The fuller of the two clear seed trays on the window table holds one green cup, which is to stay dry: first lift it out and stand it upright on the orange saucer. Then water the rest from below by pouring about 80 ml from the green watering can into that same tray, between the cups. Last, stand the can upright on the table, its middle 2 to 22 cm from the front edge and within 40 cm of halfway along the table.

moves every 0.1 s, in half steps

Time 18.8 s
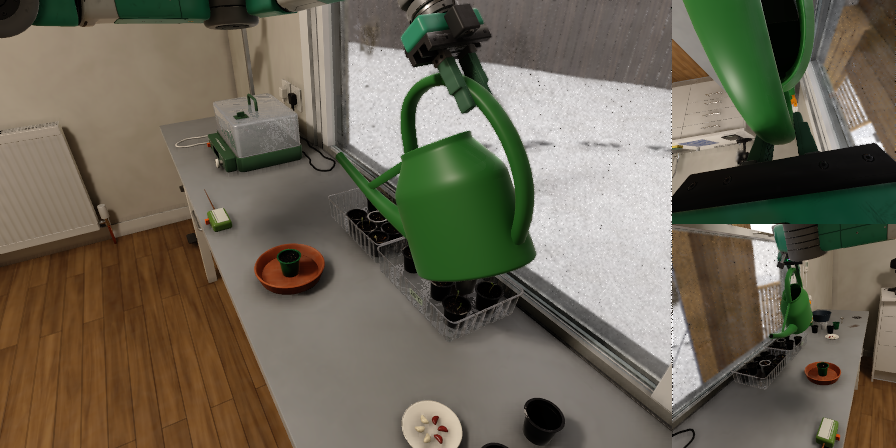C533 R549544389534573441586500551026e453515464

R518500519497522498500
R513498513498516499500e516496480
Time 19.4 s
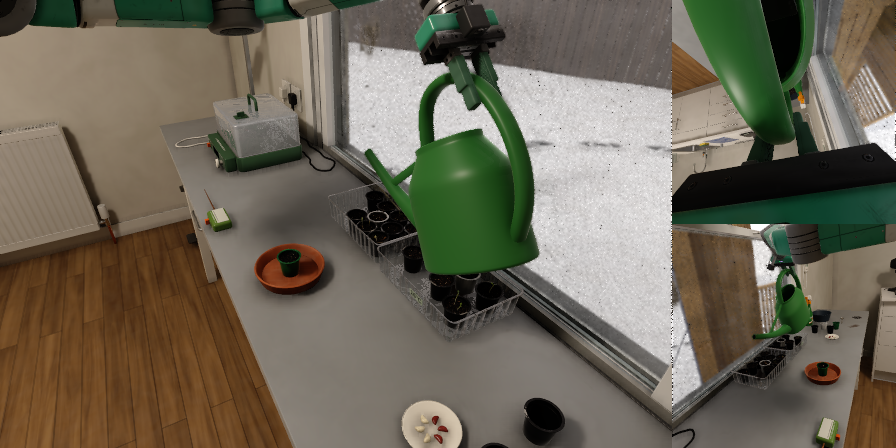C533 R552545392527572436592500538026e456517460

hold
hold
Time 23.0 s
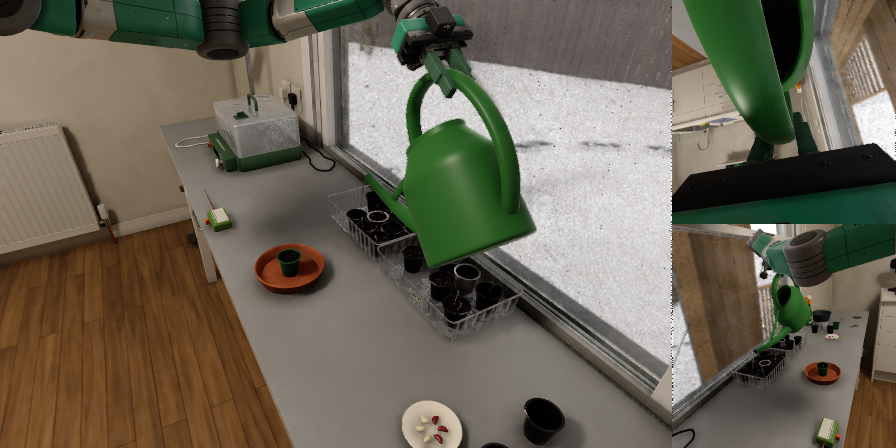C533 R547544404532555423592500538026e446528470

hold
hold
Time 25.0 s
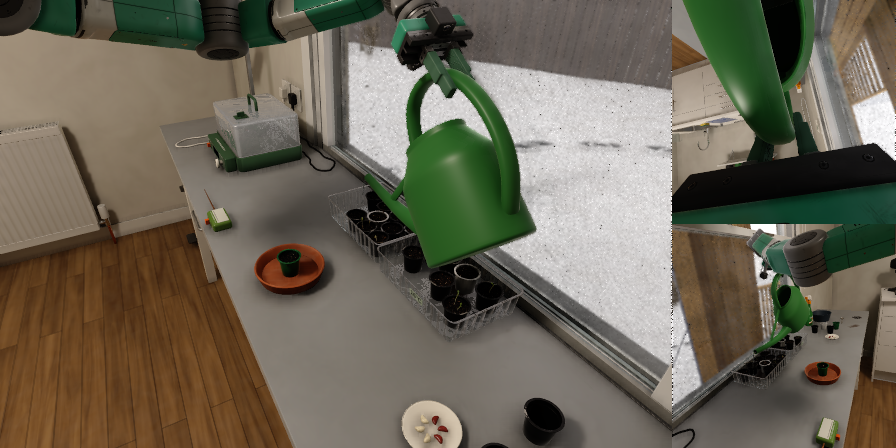C533 R547544405532555423592500538026e446528470

hold
hold
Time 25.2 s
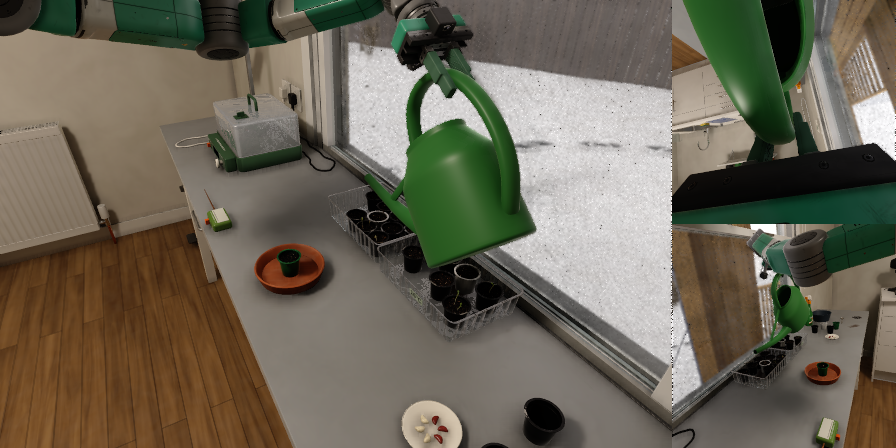C533 R547544404532555423592500538026e446528470

hold
hold
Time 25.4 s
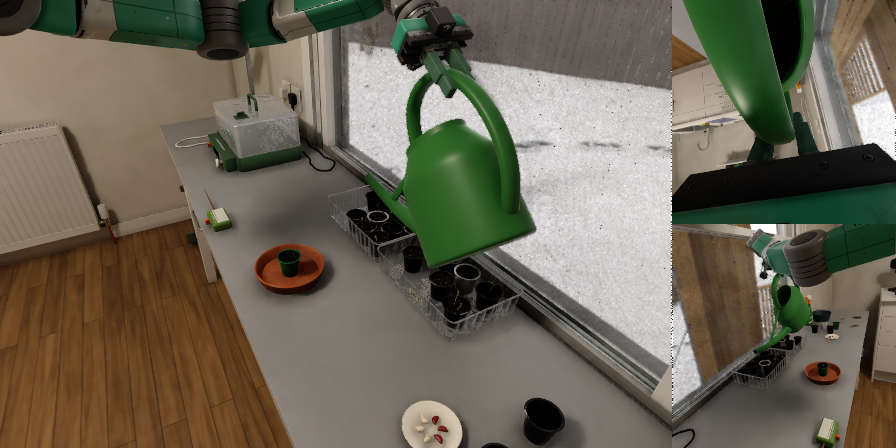C533 R547544405532555423592500538026e446528470

hold
R499496504497500498500
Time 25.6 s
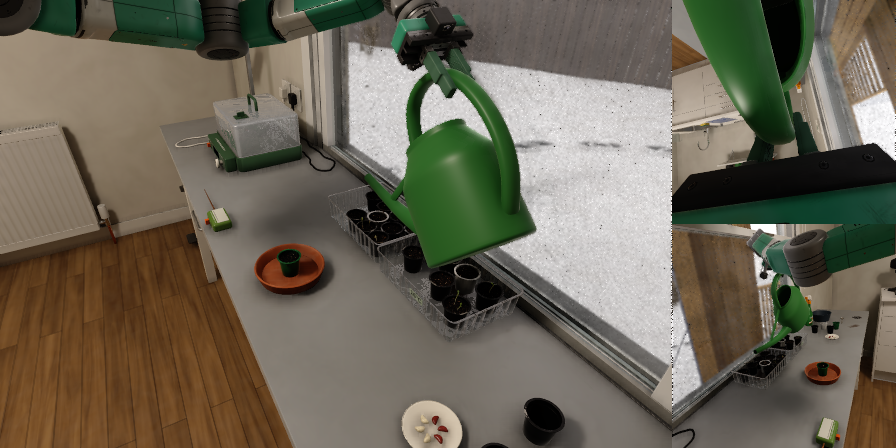C533 R547544405532555423592500538026e446528470

R497496510
R496494512494500498500
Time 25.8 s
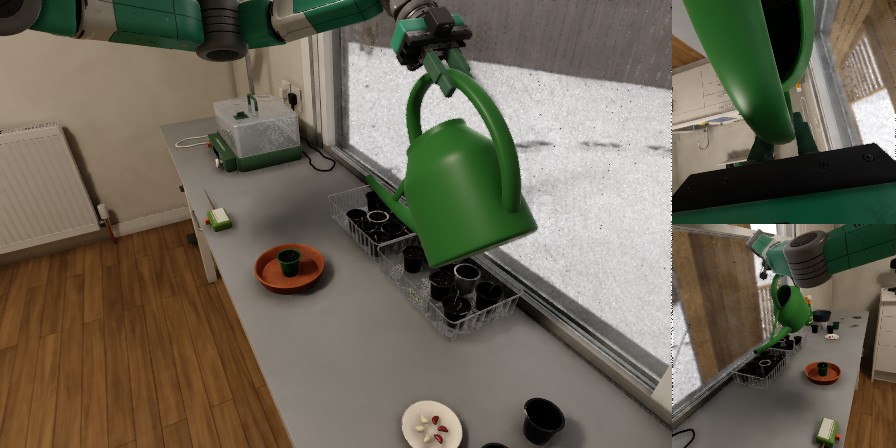C533 R547544405533554422592499538026e445529470

R496494512
R497492510494502498500
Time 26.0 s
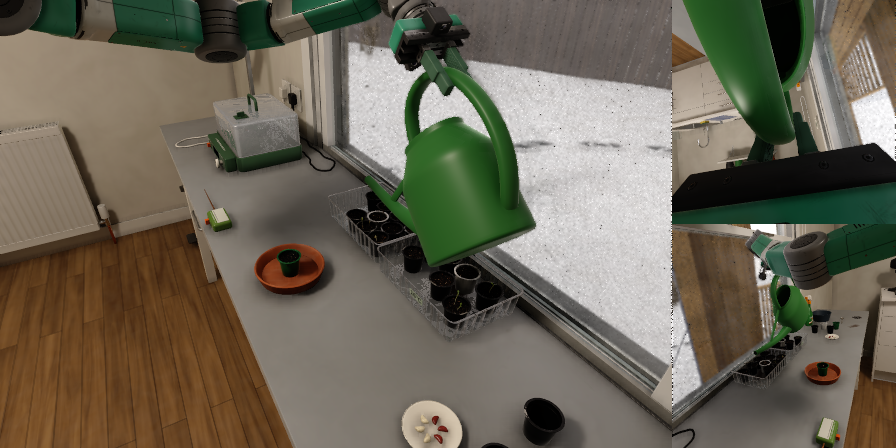C533 R546543406533553421592500538026e444530470

R496492512494500498500e493500509
R496490512494500498500
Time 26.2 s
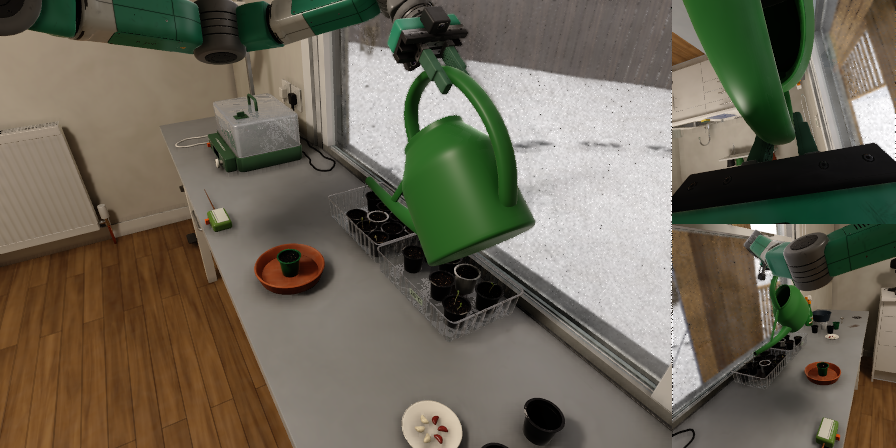C533 R546543407532551420593500538026e444530471

R495492513497500498500
R496490515497500498500
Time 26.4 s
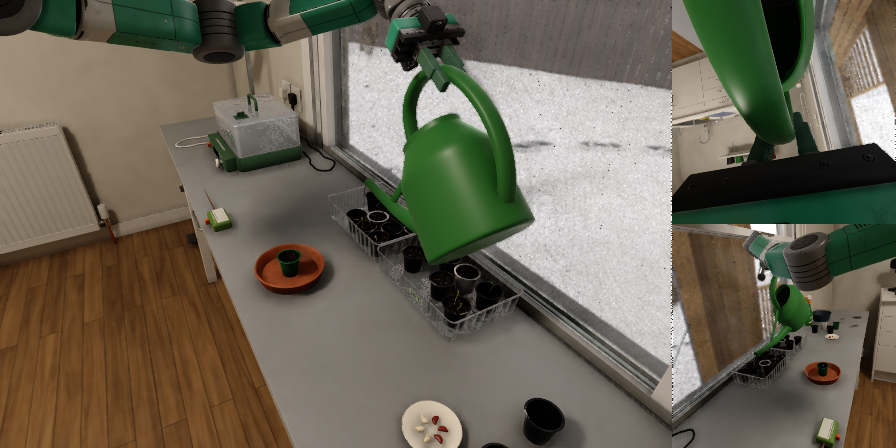C533 R545542409533550420593500538026e443530472

R497490513494500498500
R496490512493500499500
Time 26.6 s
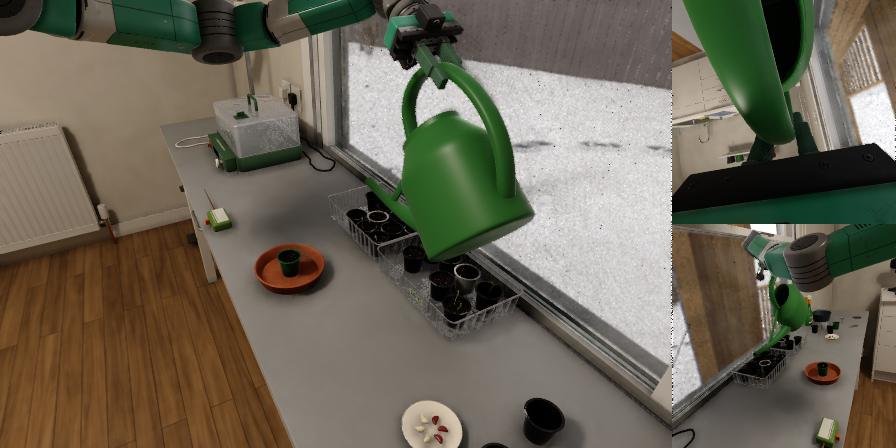C533 R545542410533549419593500538026e442531473

R497488510494500498500
R496488512495500496500
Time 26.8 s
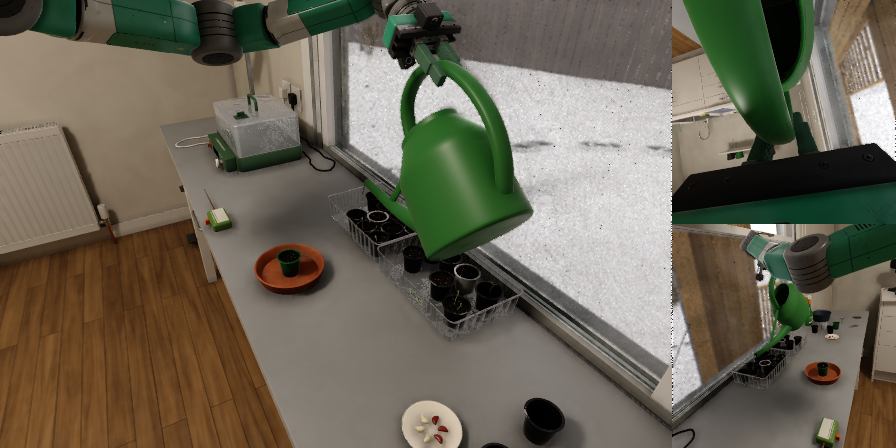C533 R544541411533547418593500538026e441531473

R497488510495500496500
R497492508496500499500
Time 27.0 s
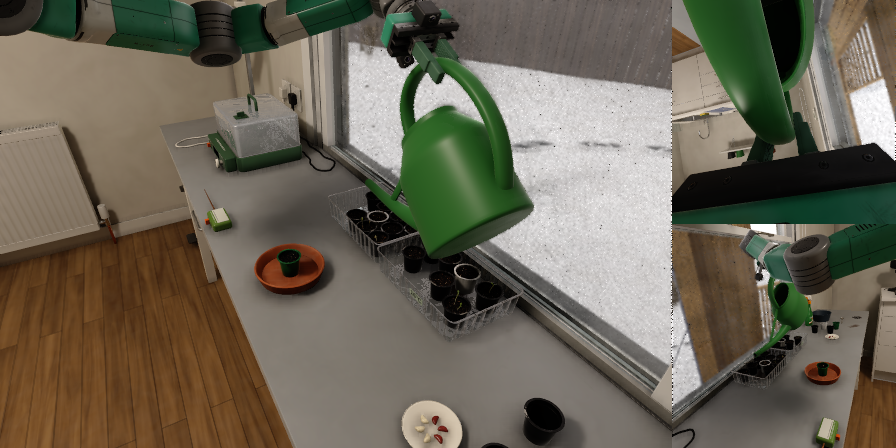C533 R544540412534546418593500538026e441532473

hold
hold
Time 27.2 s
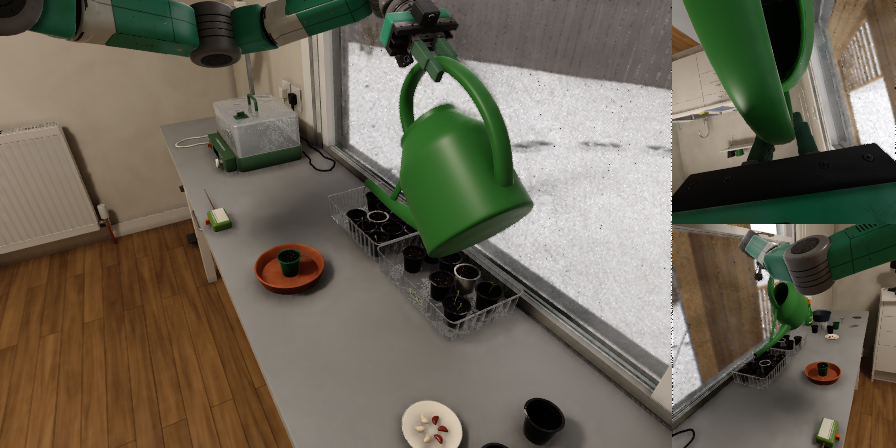C533 R544540412534545418593500538026e440532474

hold
hold
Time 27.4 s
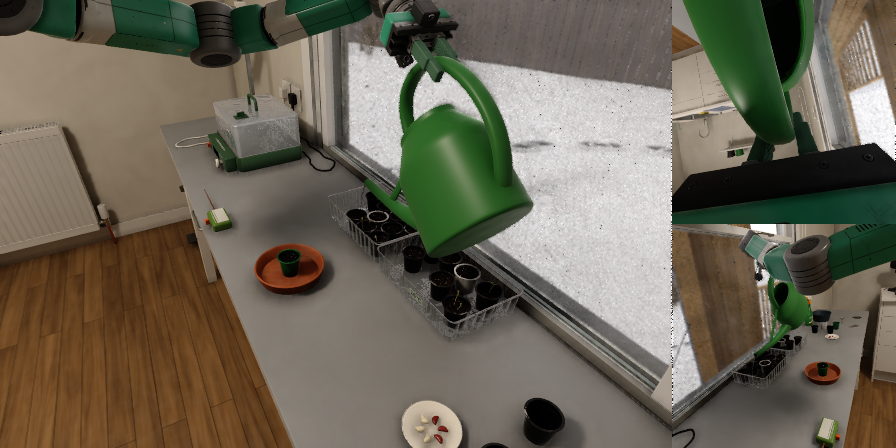C533 R544540412534545418593500538026e440532474

hold
R505506487503500500500
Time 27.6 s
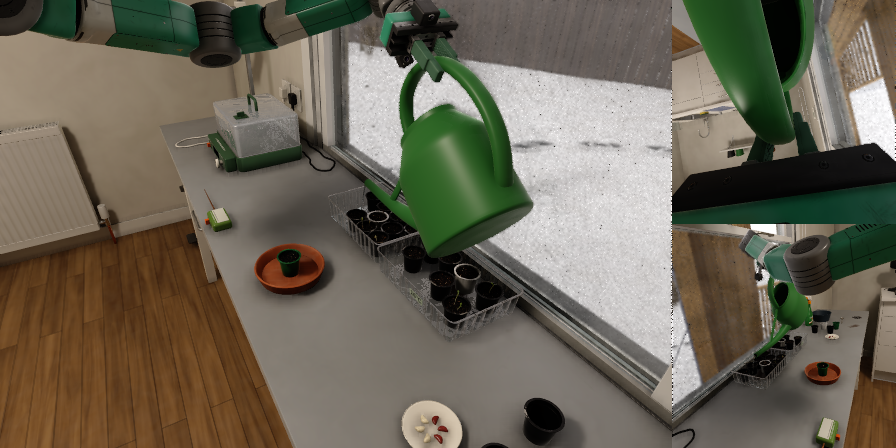C533 R544540412534545418593500538026e440532474

R512514471509500502500
R519516456515500507500
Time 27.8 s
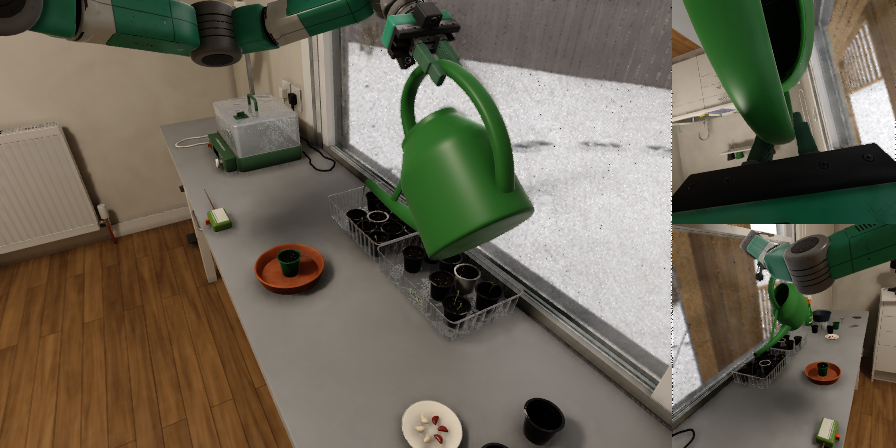C533 R545541410534548419593499538026e442531472

R521514450518500509500
R522508446523500510500e543448471
